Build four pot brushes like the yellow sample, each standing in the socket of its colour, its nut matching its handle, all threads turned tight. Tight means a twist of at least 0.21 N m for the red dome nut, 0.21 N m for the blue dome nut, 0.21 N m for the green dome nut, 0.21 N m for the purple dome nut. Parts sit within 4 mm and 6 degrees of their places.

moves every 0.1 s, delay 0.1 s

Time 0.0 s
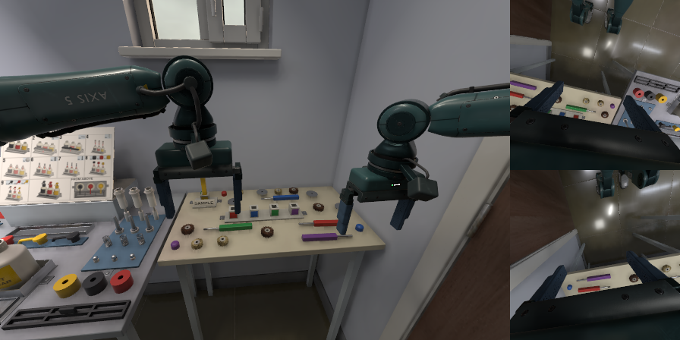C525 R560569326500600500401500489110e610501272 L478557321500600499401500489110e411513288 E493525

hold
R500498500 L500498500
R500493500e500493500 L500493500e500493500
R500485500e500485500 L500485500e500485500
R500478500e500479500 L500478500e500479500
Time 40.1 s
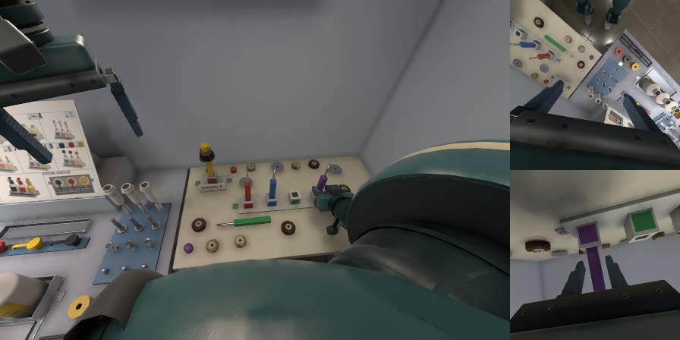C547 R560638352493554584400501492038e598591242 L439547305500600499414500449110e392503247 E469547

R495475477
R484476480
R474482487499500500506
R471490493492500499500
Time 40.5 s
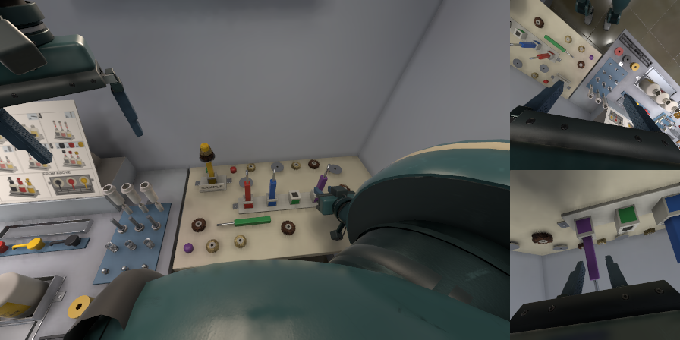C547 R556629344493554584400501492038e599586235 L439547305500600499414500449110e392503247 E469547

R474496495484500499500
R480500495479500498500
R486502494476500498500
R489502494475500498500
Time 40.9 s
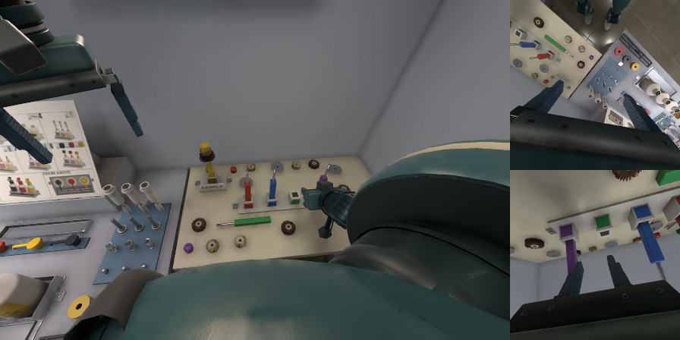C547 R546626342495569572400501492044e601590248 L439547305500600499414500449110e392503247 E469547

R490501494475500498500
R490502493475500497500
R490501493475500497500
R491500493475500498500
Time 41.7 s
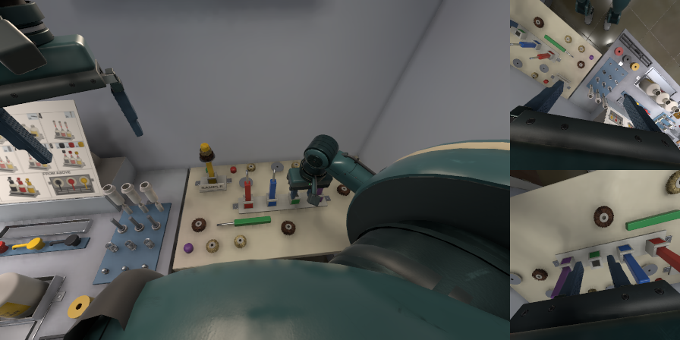C547 R536626336500600509400501491044e593594288 L439547305500600499414500449110e392503247 E469547

R491503498496500500500e498496512
Re502495506
R499502500
Re503496501
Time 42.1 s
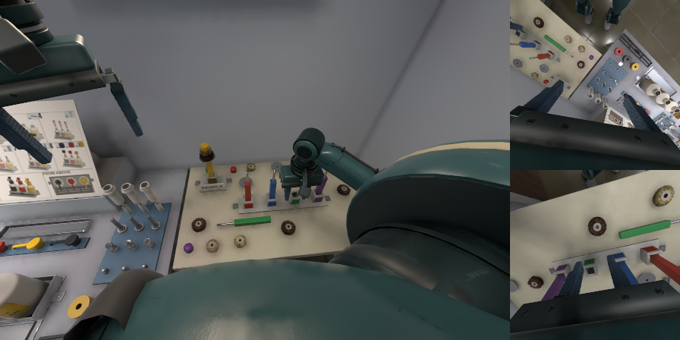C547 R532626334501600499400501491044e592591295 L439547305500600499414500449110e392503247 E469547

hold
hold
hold
Re505493504
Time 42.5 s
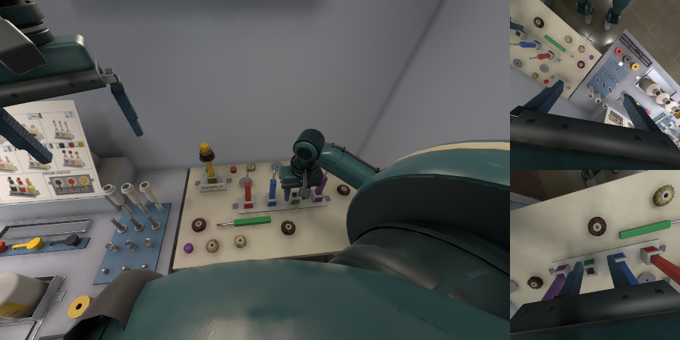C547 R532627334501600499400501491044e592590295 L439547305500600499414500449110e392503247 E469547

R499500500e512479513
Re516469518
Re516466519
R500500499e513466518
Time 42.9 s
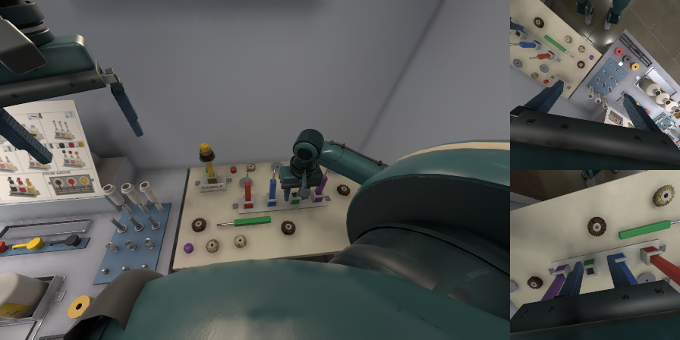C547 R532627335501600499400501491044e597583300 L439547305500600499414500449110e392503247 E469547

Re510467517
R499500500499500501500e507470515
R500500500e505472513
Re503475511
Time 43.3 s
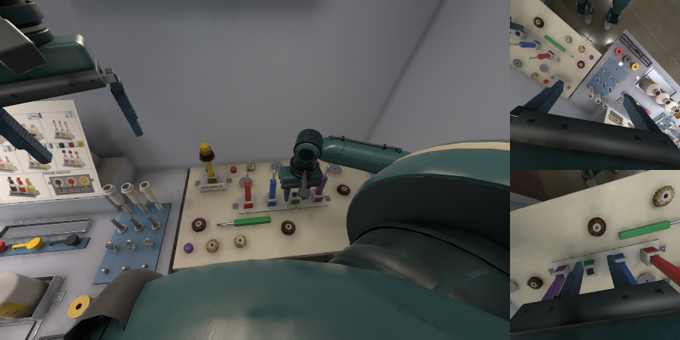C547 R532627334501600499400501492044e601569307 L439547305500600499414500449110e392503247 E469547

Re501476511
Re500481509
Re499483508
Re499484507
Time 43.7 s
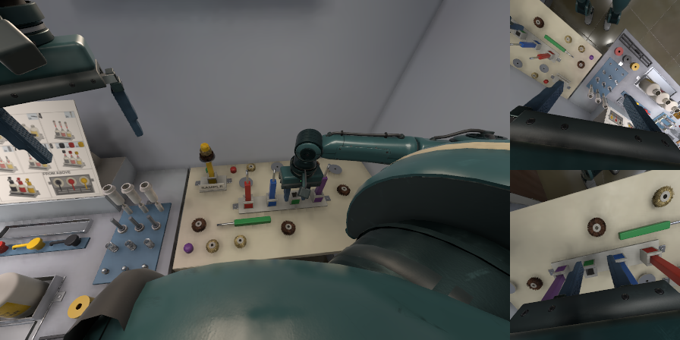C547 R532627335501600499400501492044e602560311 L439547305500600499414500449110e392503247 E469547

R500500500e499486506
Re498487506
hold
hold
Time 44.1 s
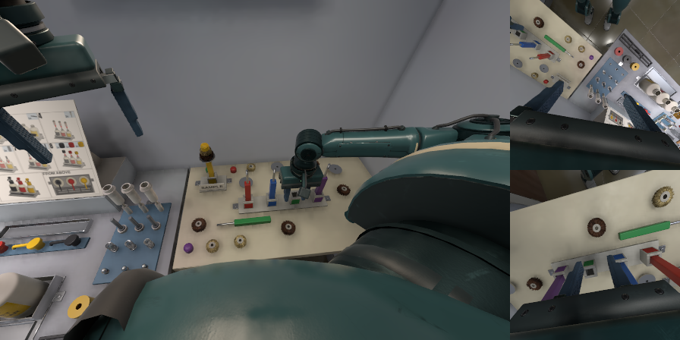C547 R532627334501600499400501492044e601553314 L439547305500600499414500449110e392503247 E469547

hold
hold
R500499499
R498497497
R492494489
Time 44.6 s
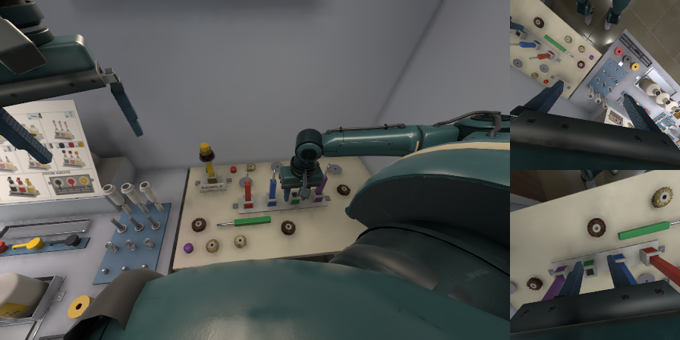C547 R532627334501600499400500492044e601553314 L439547305500600499414500449110e392503247 E469547

R484493480499497500500
R476495472498488499500
R472497468497479499500
R472498471496473499500
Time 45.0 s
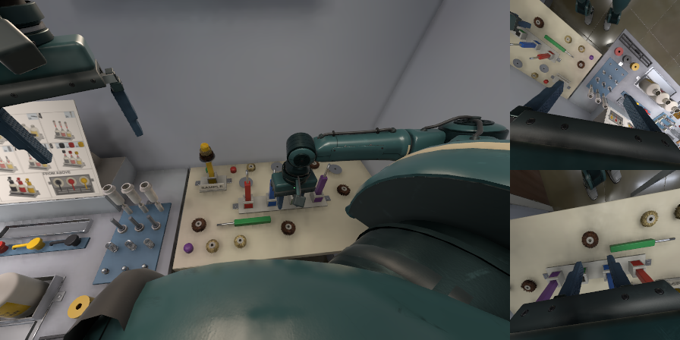C547 R524624325501600497402501480044e598556316 L439547305500600499414500449110e392503247 E469547

R474498477495469498500
R473499484495468497500
R471499490496468497500e461516518
R469499497496468497500
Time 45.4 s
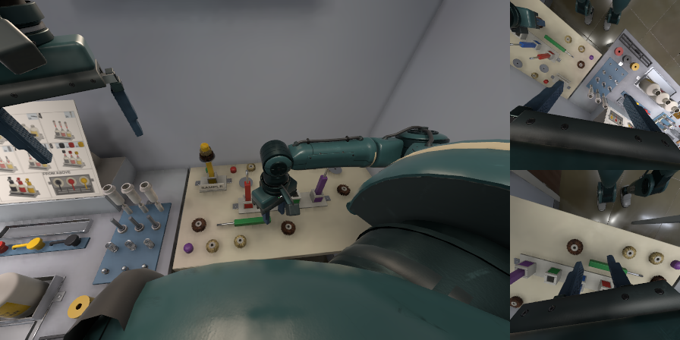C547 R512624316507599492421501439044e585566323 L439547305500600499414500449110e392503247 E469547

R469498504497468496500
R471498510498469496500
R473499515498469496500
R474501518498468496500
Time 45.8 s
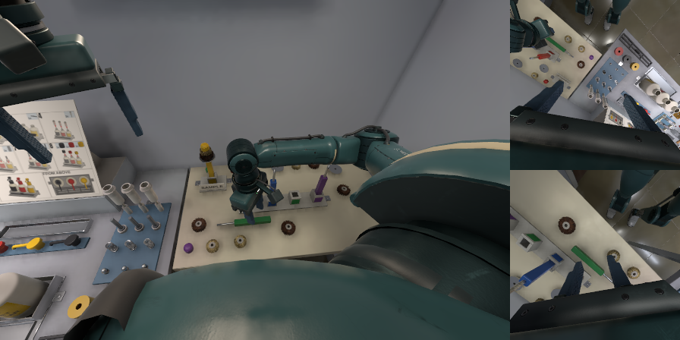C547 R499623319516598493457500409044e567571330 L439547305500600499414500449110e392503247 E469547

R476505519499468495500e464492510
R482516517500471496500e471490508
R488527514500476497500e480496504
R495530509500485498500
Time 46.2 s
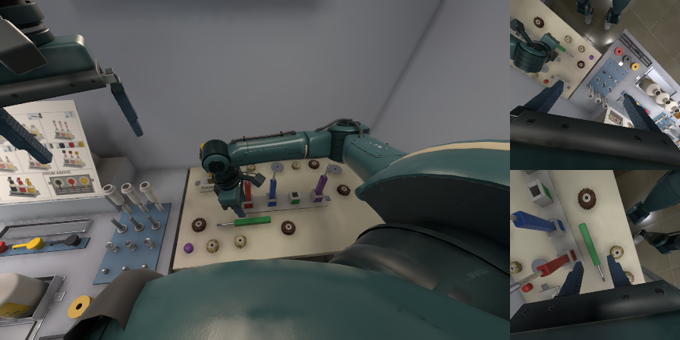C547 R490628326525597500501500400044e552568334 L439547305500600499414500449110e393503247 E469547

R499525504500493499500
R501517501
R501508500
R500502500
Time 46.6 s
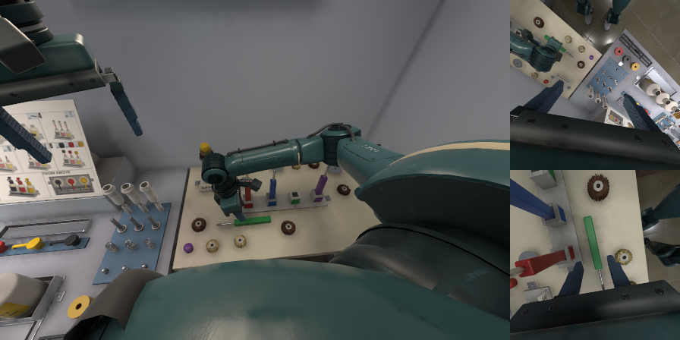C547 R490637328527596502511499401044e549570333 L439547305500600499414500449110e392503247 E469547

hold
hold
R501506500
R502513500
R503521500
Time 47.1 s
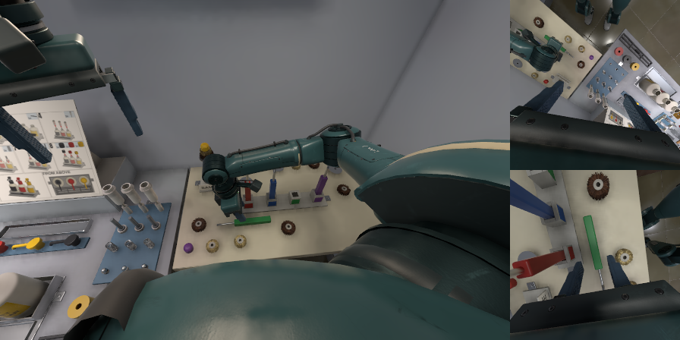C547 R490638328526596502510499401044e549571333 L439547305500600499414500449110e392503247 E469547

R503527501
R504529501501500501500
R504527501
R503520500
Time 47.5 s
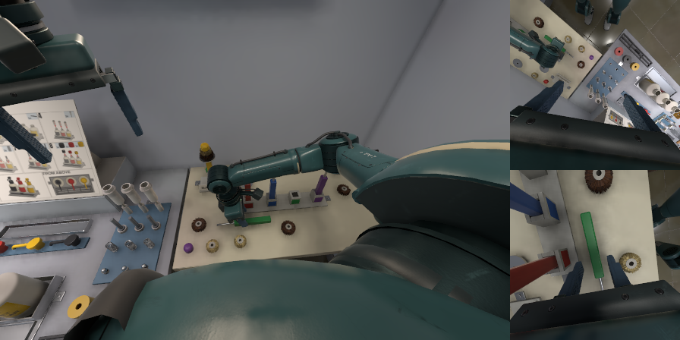C547 R491648328526597502510500401044e550575331 L439547305500600499414500449110e392503247 E469547

R501513499500500500500
hold
R500502500
R500500500500500500460
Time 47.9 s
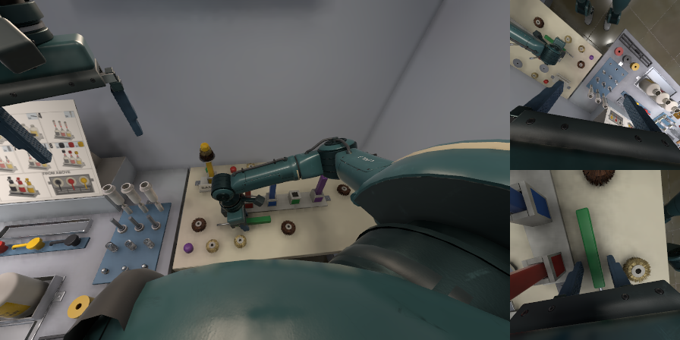C547 R492654328526597503510500401044e549577329 L439547305500600499414500449110e392503247 E469547

R500500500500500500460
R500500500500500500460
hold
hold
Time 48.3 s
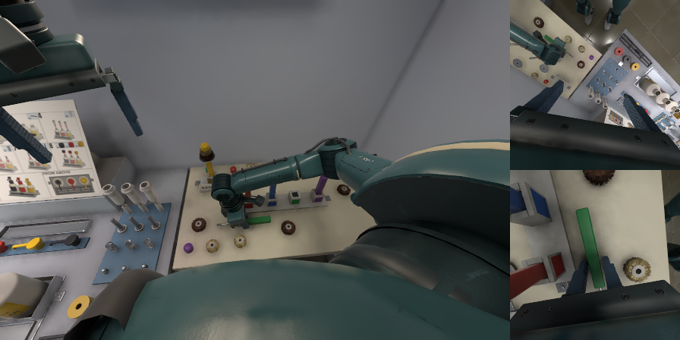C547 R492654328526597503510500401023e549577329 L439547305500600499414500449110e392503247 E469547

hold
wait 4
R500495500
R500489500500500501500
R500476500499501504500
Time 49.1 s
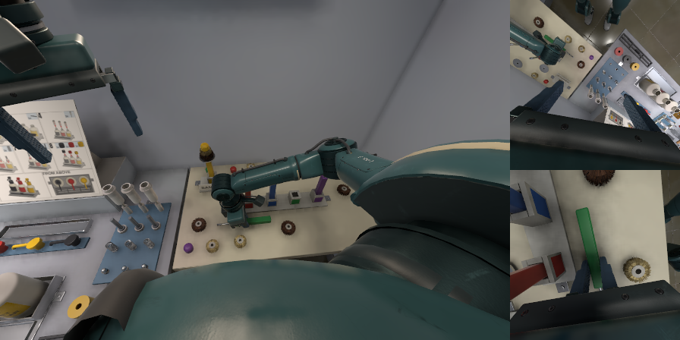C547 R492654328526597503510500401019e550577330 L439547305500600499414500449110e392503247 E469547

R500467499499503509500
R499468498499505516500
R498476497498506522500
R498480497498507524500e546487493
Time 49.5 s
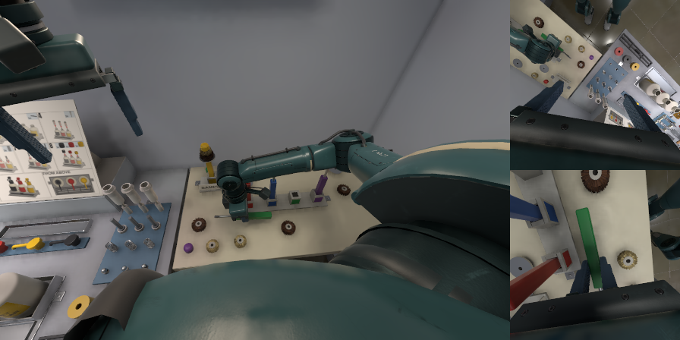C547 R492642328512599501506500400019e559573331 L439547305500600499414500449110e392503247 E469547

R498481498500508525500e546486490
R499482498501510525500
R501481497501511526500
R504482497502512526500
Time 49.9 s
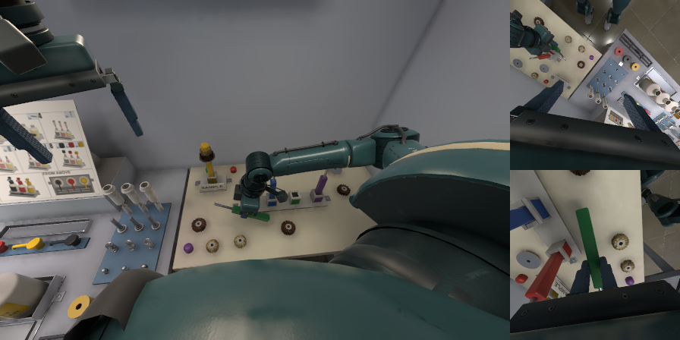C547 R491634327476597502494501400019e578568326 L439547305500600499414500449110e392503247 E469547

R506484496504512525500
R508486496505513525500
R510488496506512524500
R510490496506510521500
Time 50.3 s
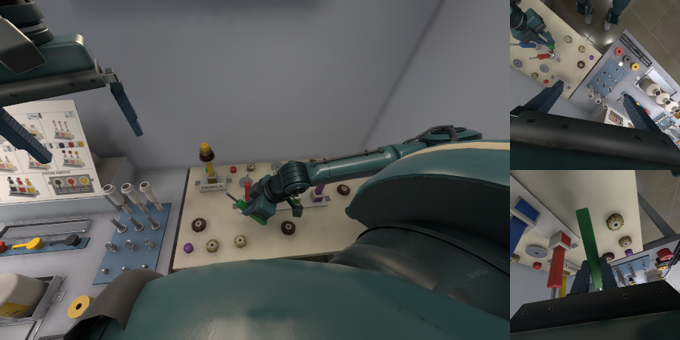C547 R494627325444581515475501403019e597561316 L439547305500600499414500449110e392503247 E469547

R508491496505508517500
R507492498505508515500
R508493500506508515500
R509492500506508514500
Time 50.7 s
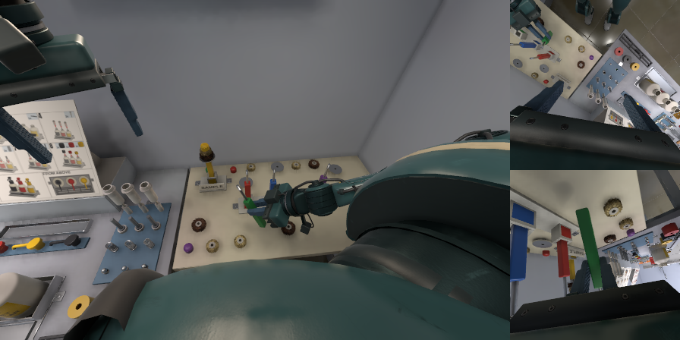C547 R498624324428562530462501408019e605558307 L439547305500600499414500449110e392503247 E469547

R509492500507508514500
R512490502508510515500e509505482
R519487504510514516500
R526484507510519515500
